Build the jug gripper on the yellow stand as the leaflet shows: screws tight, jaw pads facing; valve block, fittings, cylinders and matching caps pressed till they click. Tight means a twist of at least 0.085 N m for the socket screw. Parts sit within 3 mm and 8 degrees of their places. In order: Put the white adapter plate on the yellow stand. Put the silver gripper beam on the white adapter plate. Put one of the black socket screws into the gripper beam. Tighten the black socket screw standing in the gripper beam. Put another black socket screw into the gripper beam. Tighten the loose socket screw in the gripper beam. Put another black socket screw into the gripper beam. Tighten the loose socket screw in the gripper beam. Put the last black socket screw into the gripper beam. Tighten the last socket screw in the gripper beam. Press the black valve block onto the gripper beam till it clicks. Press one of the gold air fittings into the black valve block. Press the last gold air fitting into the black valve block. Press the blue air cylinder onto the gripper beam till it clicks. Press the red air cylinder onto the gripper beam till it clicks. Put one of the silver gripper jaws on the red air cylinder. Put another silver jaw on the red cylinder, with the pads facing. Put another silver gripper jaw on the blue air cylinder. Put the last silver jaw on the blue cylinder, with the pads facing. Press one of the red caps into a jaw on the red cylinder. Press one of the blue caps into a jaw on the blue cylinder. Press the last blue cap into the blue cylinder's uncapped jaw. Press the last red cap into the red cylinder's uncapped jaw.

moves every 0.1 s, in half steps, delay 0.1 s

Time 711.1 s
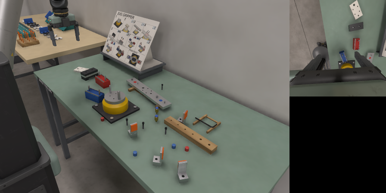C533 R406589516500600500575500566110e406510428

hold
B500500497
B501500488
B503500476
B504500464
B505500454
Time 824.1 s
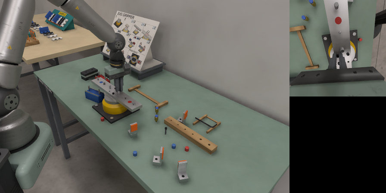C533 R473632472500600500414500448008e412513442

R500502502500616498500
R500502502500602500500
R498502502500582500510
R498502502500548500505
R500500500500508500500
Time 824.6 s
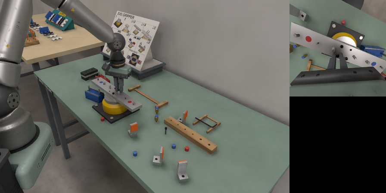C533 R473632472500600500412500547018e405518451

R502500500500454500500
R500500500500406500500
R500498500500386500500
R500498500500382500500
R500500500500382500500
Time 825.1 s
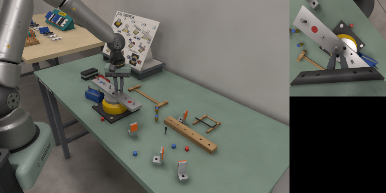C533 R473632472500600499400500493013e409515446

R500500500500384502500
R500500500500384502500
R500500500500382500500
R500498500500382500500
R500500500500384500500
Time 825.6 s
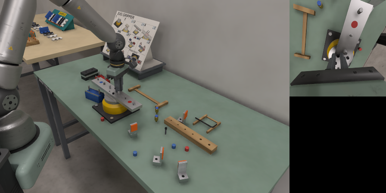C533 R473632472500600500464500407013e415512438

R500500500500384502500
R500500500500384502500
R500500500500382500500
R500500500500382500500
R500500500500384500500
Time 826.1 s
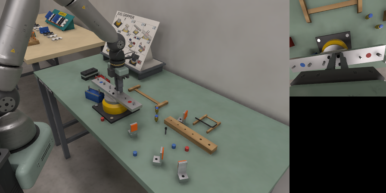C533 R473632472500600500576500435013e423510430

R500500500500384500500
R500500498500382500500
R500500500500384500500
R500500500500384500500
R500500500500382500500
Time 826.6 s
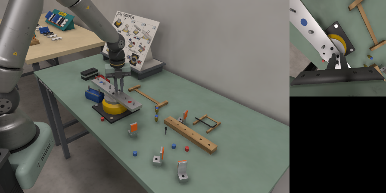C533 R473632472500600500592500540013e428510424

R500500500500382500500
R500500500500384500500e528504472
R500500500500384500500
R500500498500386500500
R500500500500398500500
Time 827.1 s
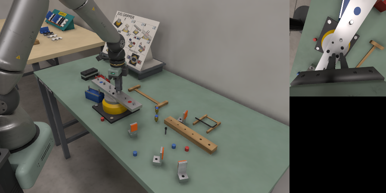C533 R473631472500600500504500600013e435511417

R500500500500418500487
R500500502500454500500
hold
R498500502500498500500
hold
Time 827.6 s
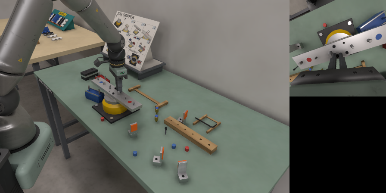C533 R473631472500600500456501590008e437512415

hold
R498500502500552502500
R498500502500602500500
R498500502500618500500
R498500502500618500500
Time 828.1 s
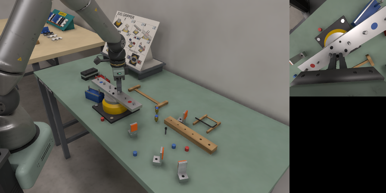C533 R473631472500600499502501600008e434511418

R498500502500618500500
R498500502500618500500
R498500502500620500500
R498500502500620498500
R498500502500618498500
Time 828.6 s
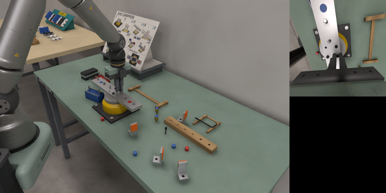C533 R473631472500600499591500542008e428510425

R498500502500618500500
R498500502502620500500
R498500502502620500500
R498500502500618500500
R498500502500618500500
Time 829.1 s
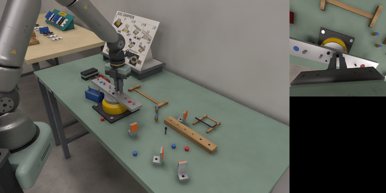C533 R473632472500600500577500436008e422510431

R498498502500618500500
R500498502500618500500
R500498502500618500500
R500498502502618498500
R500498502500618498500
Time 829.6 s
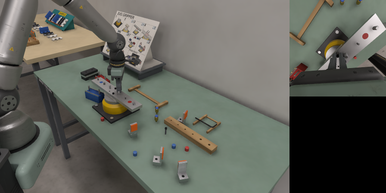C533 R473632472500600499476499403008e416512438

R498498502500618500500
R500498502500618500500
R500498502500618498500
R500498502500618498500
R498498502502614498500
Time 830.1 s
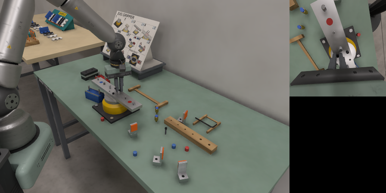C533 R473632472500600499402500480008e409515446

R498498502502600498500e479510521
R498498502500582500510
R498498502500548500505
R500500500500508500500
R502500498500452500500
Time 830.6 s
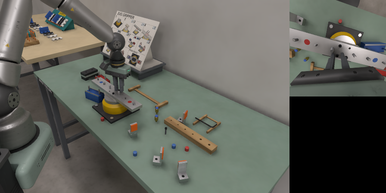C533 R473631472500600500413500549013e405517450

R500500500500406500500
R500500500500386500500
R500500500500382500500
R500500500500382502500
R500500498500382502500
